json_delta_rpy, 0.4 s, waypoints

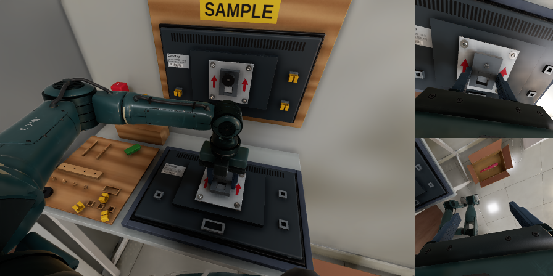R 305 -325 317, 0 0 -100, 0 -100 0, 110. L 421 130 83, -1 -1 -100, 16 -99 0, 53. Base. Head 24 41. Camera 106 34 528, 69 31 -66, 41 -91 0

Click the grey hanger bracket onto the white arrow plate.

{"right": {"position": {"x": 0.3, "y": 0.4, "z": 0.0}}, "left": {"position": {"x": 0.2, "y": -0.1, "z": -11.9}, "rotation": {"roll": 0.1, "pitch": 0.0, "yaw": 0.0}, "grip": 0.41}}
